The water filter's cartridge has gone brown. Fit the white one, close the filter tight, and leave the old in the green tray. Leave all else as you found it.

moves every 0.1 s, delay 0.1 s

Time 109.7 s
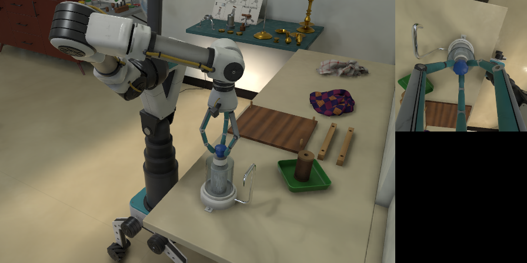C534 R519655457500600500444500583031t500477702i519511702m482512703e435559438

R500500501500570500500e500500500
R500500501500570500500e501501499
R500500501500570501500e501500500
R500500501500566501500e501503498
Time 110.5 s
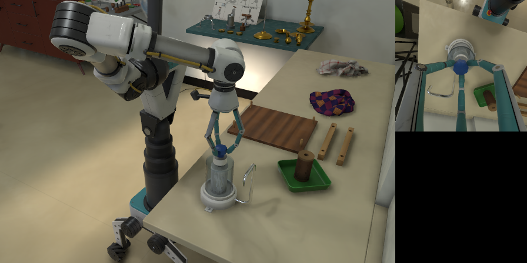C534 R519655457501600500573499569031t500477702i519511702m482512703e435559438

hold
hold
Rt500503499i496497499m503498499
R499500501499498500500t500499500i500499500m501500500
R499500501499494500500i501500500m499500500
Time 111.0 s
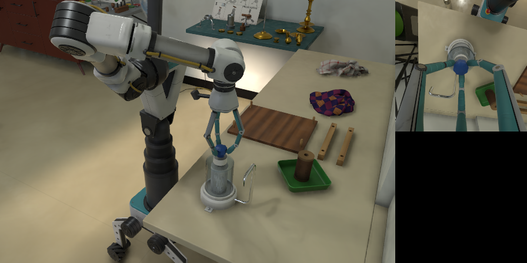C534 R519655457500600500574500568032t500477702i519511702m482512703e435558438

R499500502499486500500t500498500i501501500m498500500
R500500502500468500500t500498500i502501500m498501500e499515487
R500499501500450501500t500497500i502501500m498501500
R500499501500437500500t500495499i505502499m495503499
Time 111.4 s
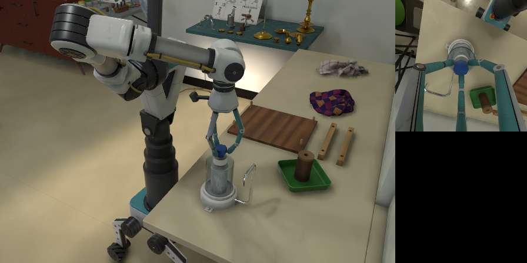C534 R519655457500600500549500587038t500474702i522513702m480513703e435561436

R500498501500432500500t500495498i505502498m494503498e499524482
R500498502500431500500t500498498i503501498m496501498
R499498502500431500500t500501498i500500498m499500498
R500499501500431500500t500502499m501499499e500521486
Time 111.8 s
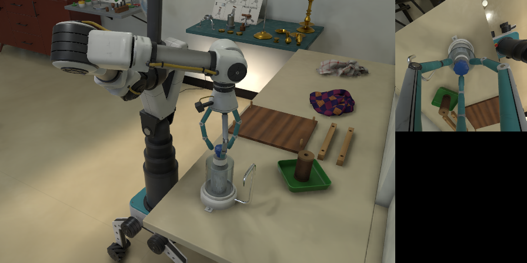C534 R519655456500600500473500596046t500470700i525514700m475515700e435568431

R500499502500431500500
R500499501500430500500
R499499502500430500500e500519489
R499499502500430500500
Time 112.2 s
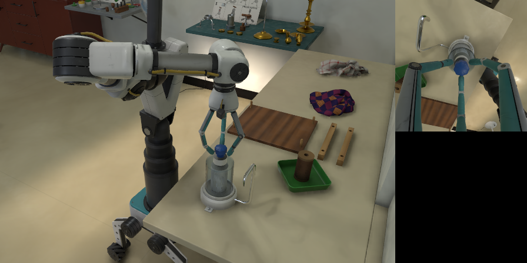C534 R519655457500600500412500547044t500471699i525514699m475515700e436573427

R499499501500431500500
R500499501500431500500e500516491
R500499502500431500500
R500499502500430499500e501517492
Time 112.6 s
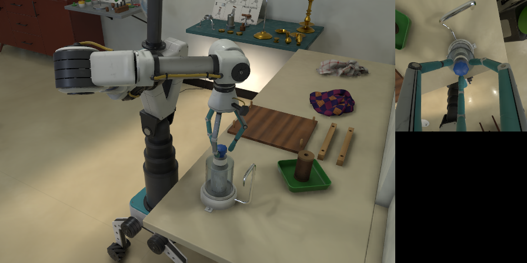C534 R519655457499600500405500468044t500471699i525514699m475515700e437578424

R500499502500430499500
R499498501500430500500e499516492
R499498501500431500500
R500499501500431500500
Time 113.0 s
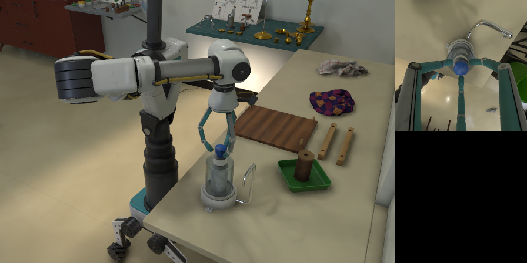C534 R519655456500600500458500409044t500471699i525514699m475515700e437582422

R500499502500431500500e500514494
R500499502500430500500
R500499502500430500500
R500499501500430500500e500513495
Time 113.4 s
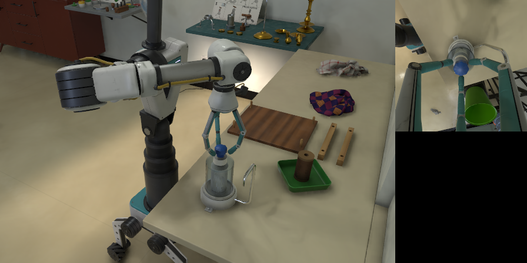C534 R519655457500600500536500407044t500471699i525514699m475515700e438586421

R500499501500430500500
R499499501500431500500
R499498501500434500500e500511496
R499498502500453500500
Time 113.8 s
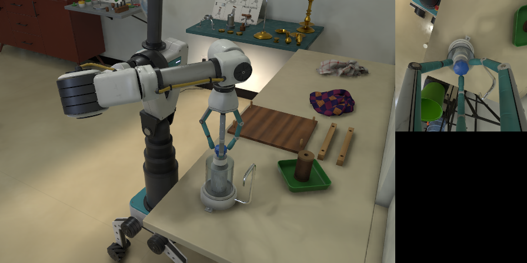C534 R519655456500600500592500461044t500471699i525514699m475515700e439589420

hold
hold
R500499502499498500500
R500499502
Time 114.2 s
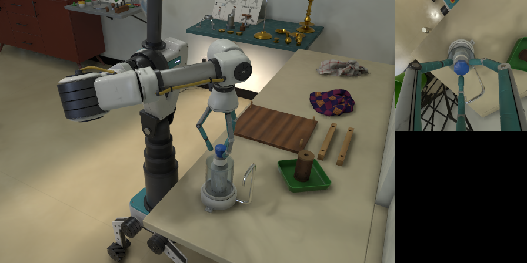C534 R519655456500600500598500482044t500471699i525514699m475515700e439590419

hold
R500499501500500500500t500505500i496498500m505497499
hold
Rt500505500i496498500m505497500
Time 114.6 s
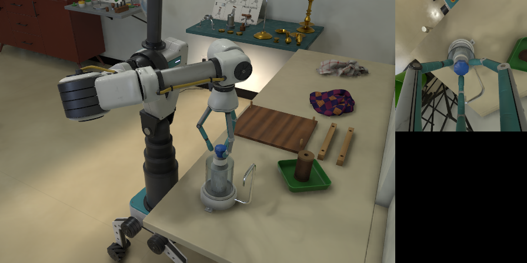C534 R519655456500600500599500483037t500475699i522513699m479513699e439590419

Rt500505500i496498500m504497500
Ri496497500
Rt500501499i498499499m502499499
Rt500507498i491495497m509494497
Rt500513496i483490494m517490494
Rt500517495i479488492m521488492
hold
R500499502500512500500
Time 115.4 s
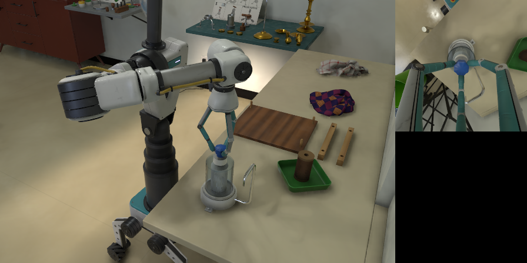C534 R519655456500600500598500483030t500479699i519511699m482511699e439590419

R500499502500534500500
R500498502500555500500m519487492e496496502
R500498502500566500500
R500499502500570500500e496496502
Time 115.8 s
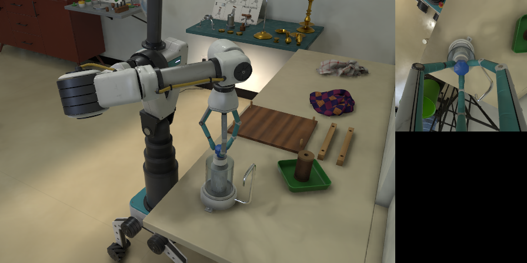C534 R519655456500600500578500437030t500479699i519511699m483511699e439588420

R500498502500571500500
R500498502499571500500
R500498501499571500500e495493503
R500499501499571500500
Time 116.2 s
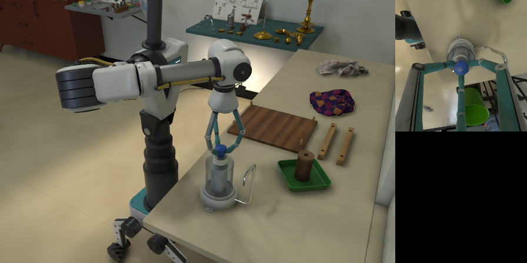C534 R519655457499600500507500400030t500478699i519511699m482511699e438584421

R500499501500571499500
R500499501500571499500e494493504
R500498501500571500500
R500498501500571500500e496492504
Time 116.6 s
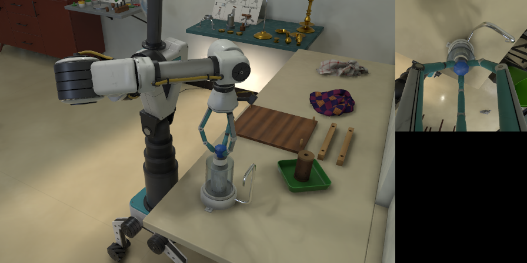C534 R519655457500600500432500427030t500478699i519511699m482511699e437581423

R500499501499571500500
R500499501499571500500e496491505
R500499501499571500500
R500499501500571500500
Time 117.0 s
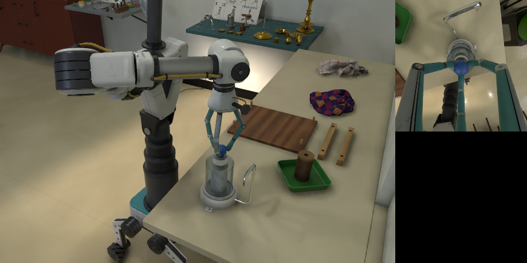C534 R519655457500600500400500501030t500479699i519511699m482511699e436577425

R499498500500571500500e495488507
R499498501500571500500
R499499501500571500500e497489507
R499499501499571500500
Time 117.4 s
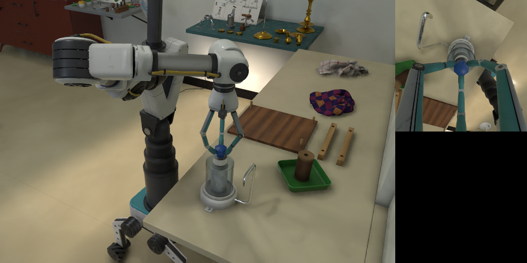C534 R519655457500600500432500574030t500479699i519511699m482511699e435572428

R499499501499571500500
R499499501500571500500e498485511
R499498501500572500500
R499498501500572500500e498484512
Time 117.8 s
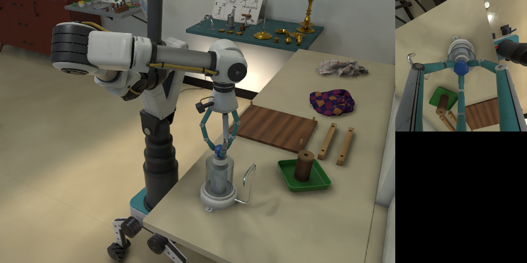C534 R519655457500600500509500600030t500479699i519511699m482511699e435566432

R499499501500571500500i480489493m520486492
R499499502500558500500
R499498501500537500500
hold
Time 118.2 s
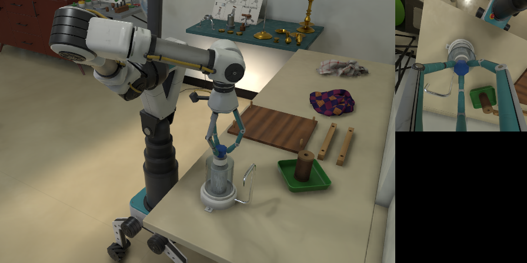C534 R519655456500600500570500571030t500479699i519511699m482511699e435560437

hold
hold
hold
R499499502500499500500t500511497i485491495m515489495
R499499502500498500500t500504499i495497499m505496499
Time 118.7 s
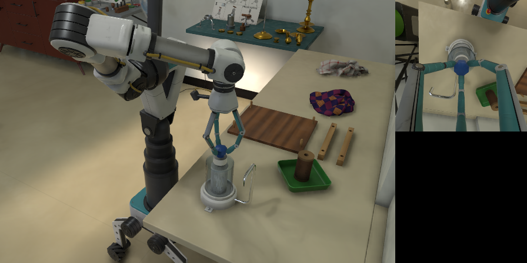C534 R519655456500600500574500568030t500479699i519512699m482511699e435559437

R499499502500494500500t500499500i501500500m499500500
R500499502500487500500t500499500i501501500m499501500
R500499502500469500500t500498500i502501500m499501500e500514489
R500499501500451500500t500498500i502501500m499501500
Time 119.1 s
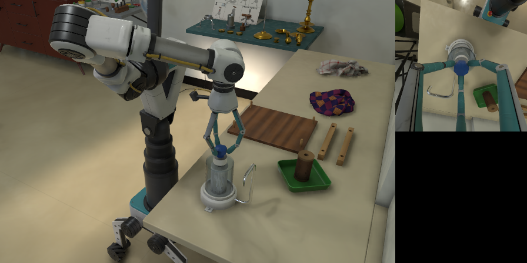C534 R519655457500600500563500578035t500477699i520513699m479512700e435561436

R500499501500437500500t500497500i503501500m498502500
R500499501500432500500e500523483
R500498502499431500500t500498500m498501500
R500498502499431500500i501500500e500522485
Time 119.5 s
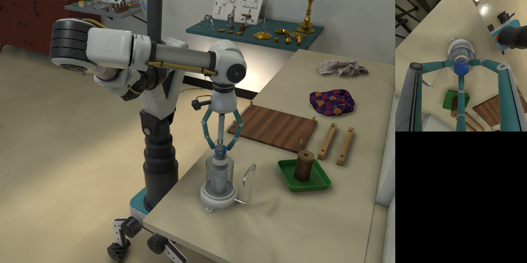C534 R519655456500600500493500600041t500474699i523514699m477514700e435567431

R499499502499431500500t500499500i501500500m499500500
R500499502500430500500t500499500m499500500
R500499501500430500500e500520488
R500499501500430500500
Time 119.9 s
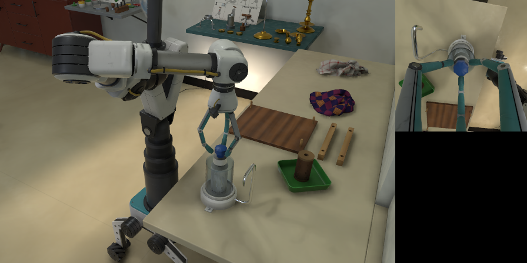C534 R519655456500600500423500564042t500473699i524514699m476514700e436573427

R500499501500431500500
R499499502500431500500e500517491
R500498502500430500500
R500499502500430500500
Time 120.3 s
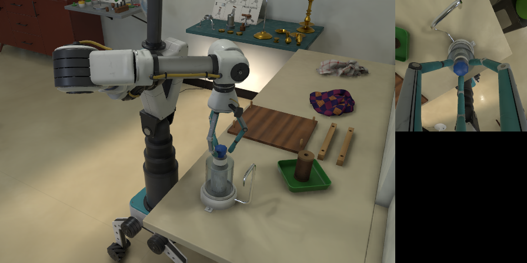C534 R519655457500600500400500498043t500472699i524514699m476514700e436576425

R500499501500430500500e500516492
R500499502500431500500
R499499502500431500500
R500499501500431500500e500515493
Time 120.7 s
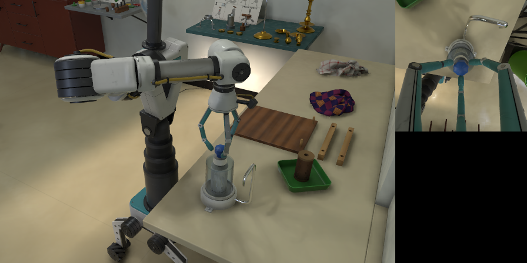C534 R519655456500600500440500420043t500472699i524514699m476514700e437582423

R499499502500430500500
R500499501500430500500
R500499501500430500500e500512495
R500499502500430500500
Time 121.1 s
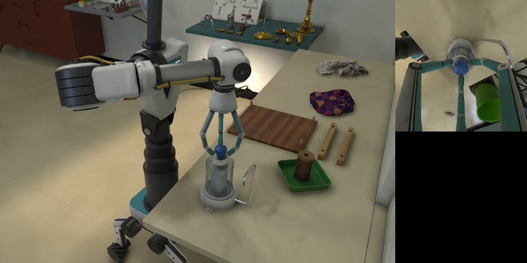C534 R519655456500600500517500401043t500472699i524514699m476514700e438585421

R500498502500431500500e500514494
R500498502500431500500
R500499501500431500500
R499499501500434500500e500512496
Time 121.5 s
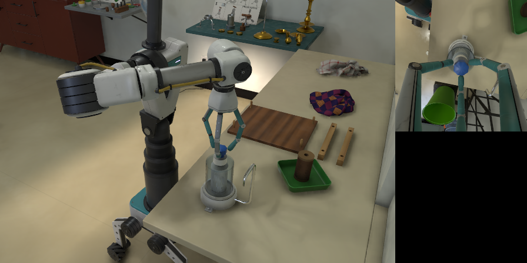C534 R519655456500600500583500444043t500472699i524514699m476514700e439588420

R500499501500453500500
R500499502500474500500
hold
hold
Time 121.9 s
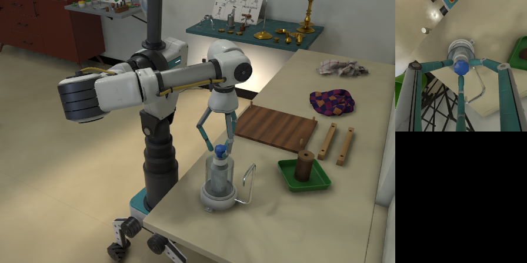C534 R519655456500600500598500483043t500472699i524514699m476514700e439590419

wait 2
Rt500504501i496498500m505497500
hold
Rt500504500i496498500
Rt500506500i496498500m505497500
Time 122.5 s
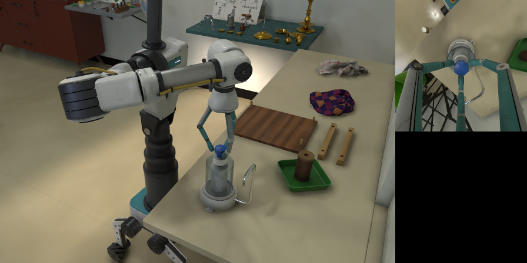C534 R519655457500600500599500483036t500475700i521512699m479512700e439590419

Rt500506500i496497500m501500500
Rt500503499i496498499m505498498
Rt500508496i488493496m513493495
R500499501t500514495i482489493m520488493
R500499501500512500500t500511497i485492495m515491495
R499498501499534500500t500511497
